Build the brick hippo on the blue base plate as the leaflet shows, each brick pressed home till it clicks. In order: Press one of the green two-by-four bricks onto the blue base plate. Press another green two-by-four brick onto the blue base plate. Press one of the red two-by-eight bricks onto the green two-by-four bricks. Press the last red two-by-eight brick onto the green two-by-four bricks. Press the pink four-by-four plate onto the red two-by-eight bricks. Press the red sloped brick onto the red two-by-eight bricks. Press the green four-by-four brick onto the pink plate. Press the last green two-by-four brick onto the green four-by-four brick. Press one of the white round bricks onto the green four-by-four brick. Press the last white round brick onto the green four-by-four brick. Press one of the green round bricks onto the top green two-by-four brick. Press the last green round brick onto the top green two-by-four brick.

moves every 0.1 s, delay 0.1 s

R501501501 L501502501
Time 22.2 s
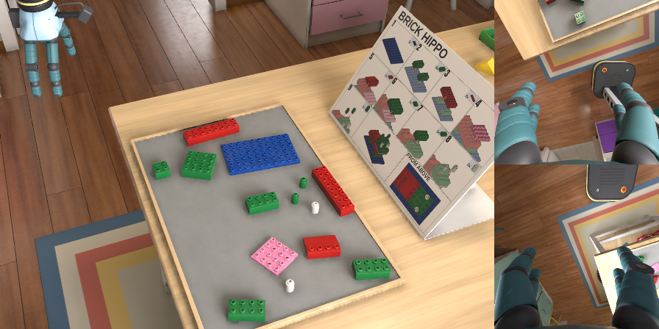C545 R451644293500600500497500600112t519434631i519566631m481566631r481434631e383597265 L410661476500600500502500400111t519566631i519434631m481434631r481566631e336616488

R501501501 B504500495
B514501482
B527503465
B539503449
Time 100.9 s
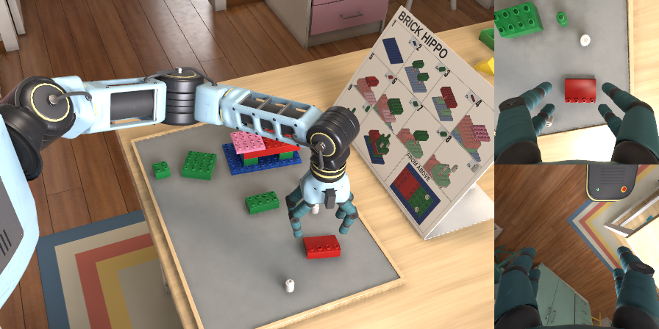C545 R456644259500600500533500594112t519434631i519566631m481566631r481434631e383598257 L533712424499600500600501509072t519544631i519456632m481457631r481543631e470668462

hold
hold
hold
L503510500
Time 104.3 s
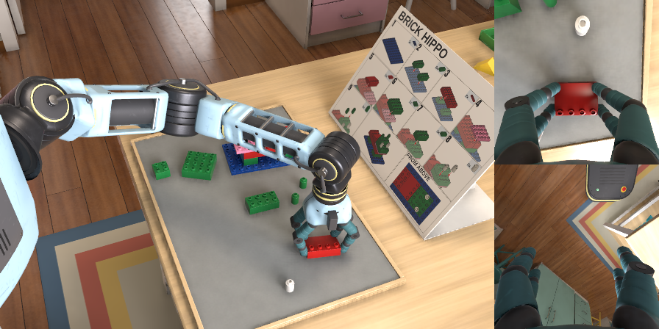C545 R456644259500600500533500594112t519434631i519566631m481566631r481434631e383598257 L535722423500600501600500510043t519529630i519470630m481463631r481537631e470672459

L498471513500505500500
L492469531500515500500
L486475548501526500500
L483483561501537500500
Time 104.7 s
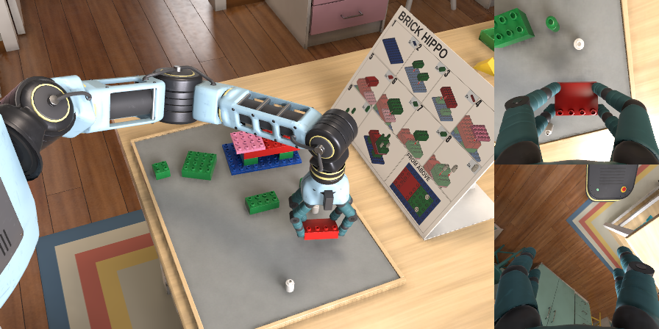C545 R456644259500600500533500594112t519434631i519566631m481566631r481434631e383598257 L533713429501600500600499499043t519529630i519470630m481463631r481537631e469668463

L481489566502543500500
L482492566502547500500
L482492564502548500500
L482492564502549499500
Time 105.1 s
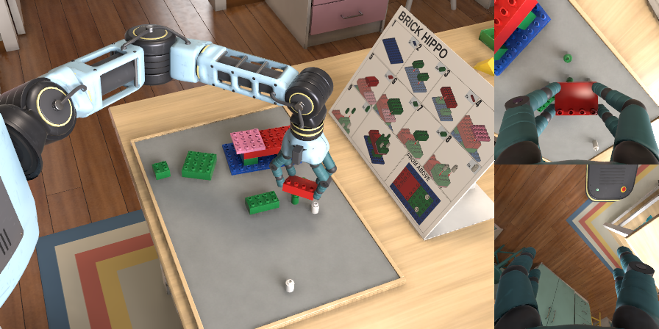C545 R456644259500600500533500594112t519434631i519566631m481566631r481434631e383598257 L526709453502600502586499449042t519529630i519470630m481463631r481537631e457655477

L482492565501548499500
L481493566501545499500
L481494565501540499500
L485501556501530499500
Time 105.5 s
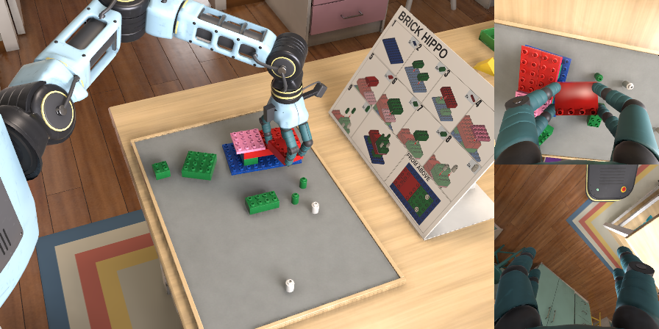C545 R456644259500600500533500594112t519434631i519566631m481566631r481434631e383598257 L519707475504600501544499410042t519529630i519470631m481463631r481537631e447635483

L489508542501521499500
L494509524
hold
hold
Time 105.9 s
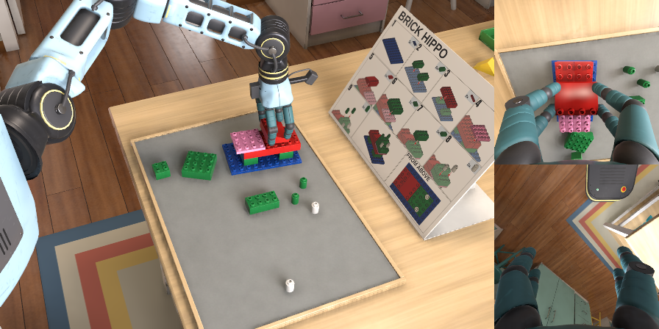C545 R456644259500600500533500594112t519434631i519566631m481566631r481434631e384598257 L514708490506600500522499402043t519529630i519470631m481463631r481537631e442628483

L502501499
hold
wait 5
L501503498500501499500
L500506498501501498500
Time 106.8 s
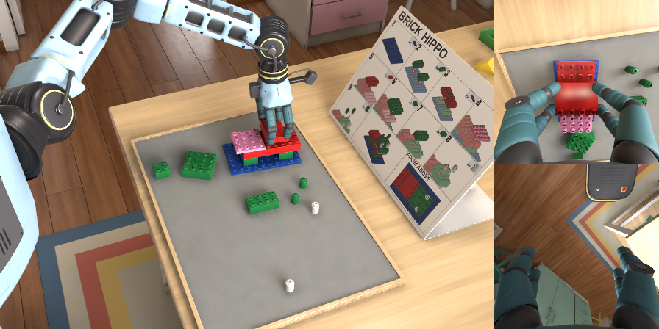C545 R456644259500600500533500594112t519434631i519566631m481566631r481434631e384598257 L514708490506600500522499402043t519529630i519470631m481463631r481537631e442628483

L500507499
L501507499
L502506499
L502506499
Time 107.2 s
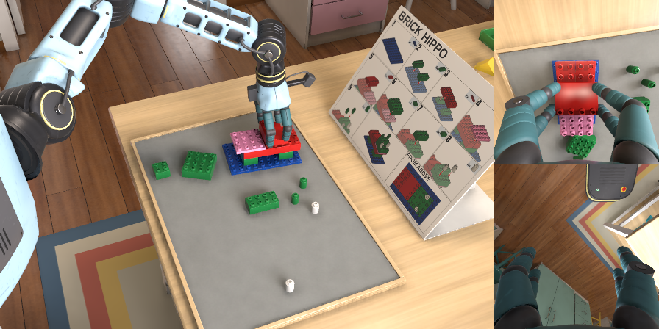C545 R456644259500600500533500594112t519434631i519566631m481566631r481434631e384598257 L514710489508600501521500402043t519529630i519470631m481463631r481537631e442628483

hold
hold
hold
L501502500
L501500500
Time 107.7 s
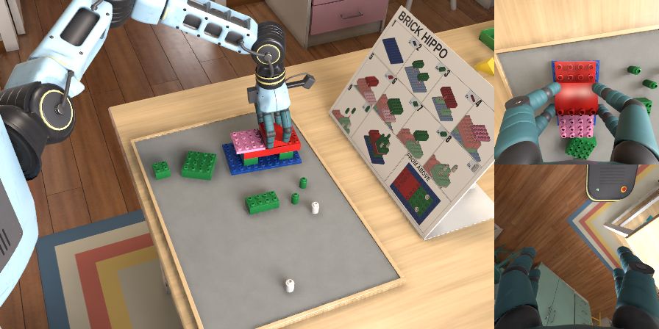C545 R456644259500600500533500594112t519434631i519566631m481566631r481434631e384598257 L514711489508600502521500402043t519529630i519470630m481463631r481537631e442628483

hold
L501501500
L501502500
L501503499
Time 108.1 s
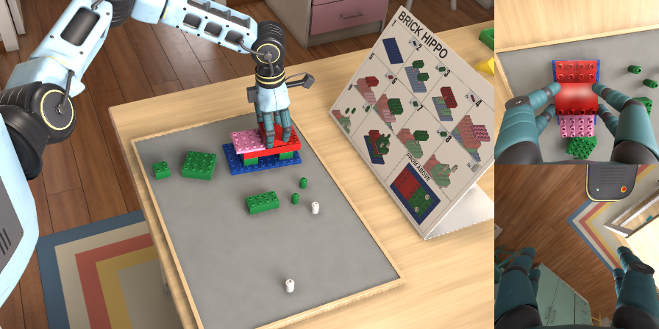C545 R456644259500600500533500594112t519434631i519566631m481566631r481434631e384598257 L514711490508600501521500402043t519529630i519470631m481463631r481537631e442628483

L502503499
L502503499
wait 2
L502507499t500486496i500523494m500532492r500469492
L502511499t500485496i500525493m500534491r500467491
L502515499i500525492m500534490r500466490
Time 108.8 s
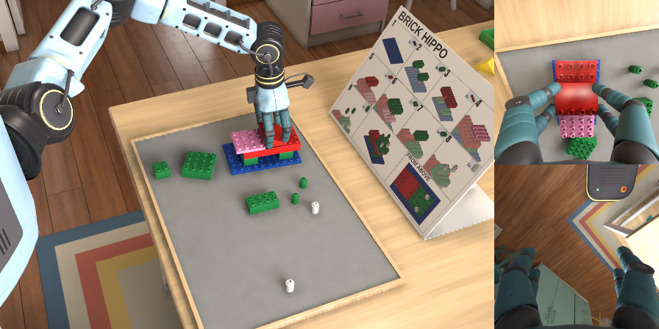C545 R456644259500600500533500594112t519434631i519566631m481566631r481434631e384598257 L514711490508600501521500402043t519529630i519470631m481463631r481537631e442628483

L502518500t500484496i500526492r500467491
L502518500499500502500t500485496
Lr500467491
hold
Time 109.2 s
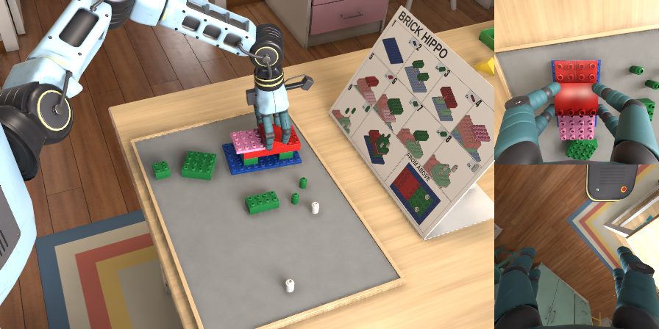C545 R456644259501600500533500594112t519434631i519566631m481566631r481434631e384598257 L514712490509600502521500402043t519529630i519470631m481463631r481536631e442629483

L502516499499500500500
hold
L502514500499500501500
L502509500
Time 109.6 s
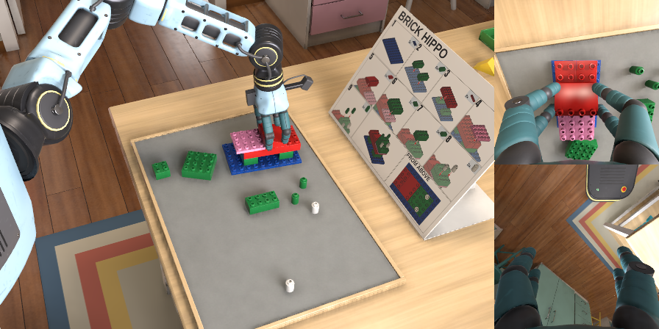C545 R456644259501600500533500594112t519434631i519566631m481566631r481434631e384598257 L513712490510600502522500402043t519529630i519470630m481463631r481536631e442628483

L502503500
L502502499499500502500
L502502499
hold
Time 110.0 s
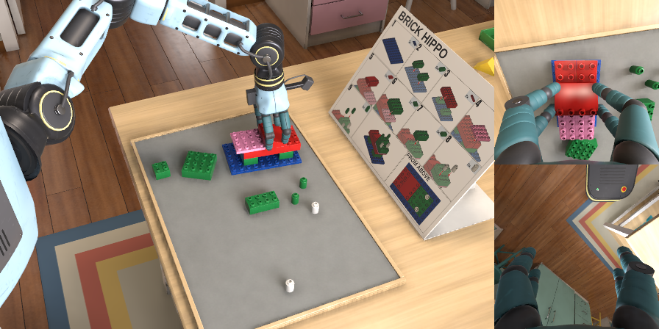C545 R456644259500600500533500594112t519434631i519566631m481566631r481434631e384598257 L514712490508600501521500402043t519529630i519470630m481463631r481536631e442628483

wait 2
L502505499
L502508499
L502512499
L502516500
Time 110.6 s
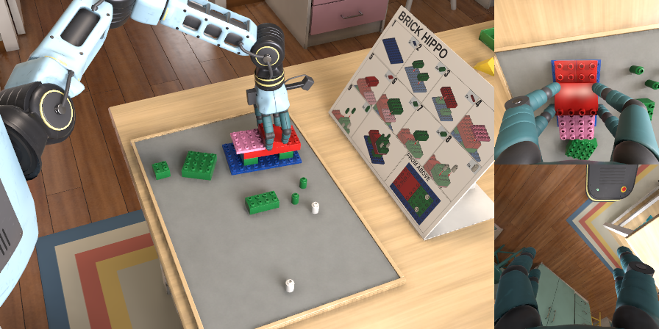C545 R456644259500600500533500594112t519434631i519566631m481566631r481434631e384598257 L514712490508600501522500402043t519529630i519470630m481463631r481536631e442628483

L502517500499500502500
L502517500498500504500
L502517500497500503500
L502517500497500500500
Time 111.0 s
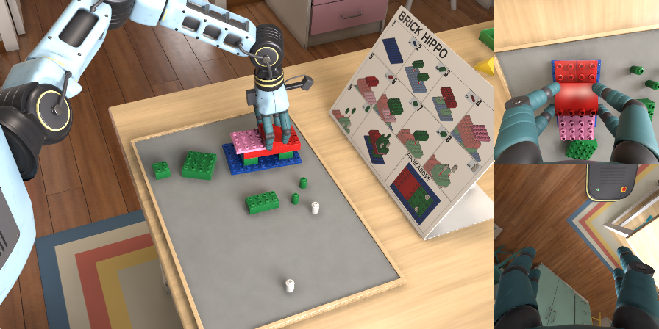C545 R455644258501600500533499594112t519434631i519566631m481566631r481434631e384598257 L514712490508600502522500402043t519529629i519470630m481463631r481536631e443629483

L502517500499500499500
L502517499501500499500
L502516499502500502500
L502516500501500504500
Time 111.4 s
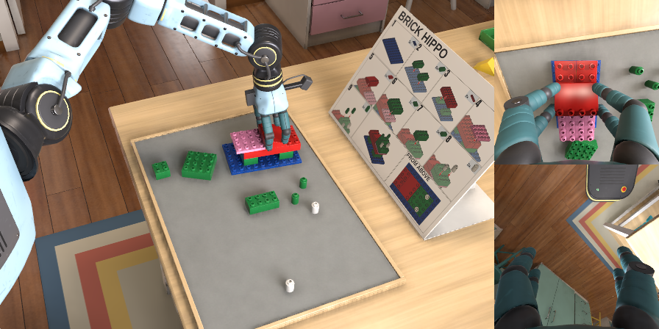C545 R456644259501600500533499594112t519434631i519566631m481566631r481434631e384598257 L513712490510599502522499402043t519529629i519470630m481463631r481536631e442628483

hold
L502515500498500503500
L502509500
L502502500
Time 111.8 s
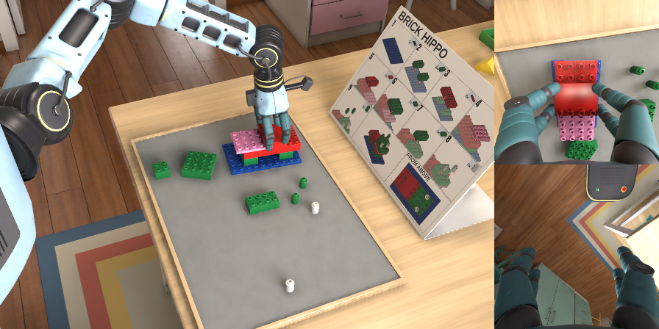C545 R456644259501600500533500594112t519434631i519566631m481566631r481434631e384598257 L513712489509600502522500402043t519529629i519469630m481463631r481536631e442629483

L502501500
hold
hold
hold
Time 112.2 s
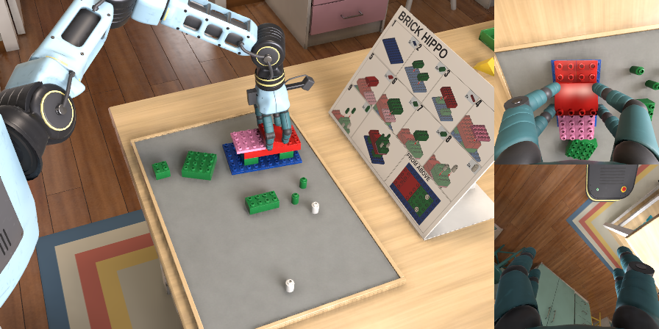C545 R456644259500600500533500594112t519434631i519566631m481566631r481434631e384598257 L514712490508600501522500402043t519529629i519470630m481463631r481536631e442628483

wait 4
L501502499
hold
hold
hold
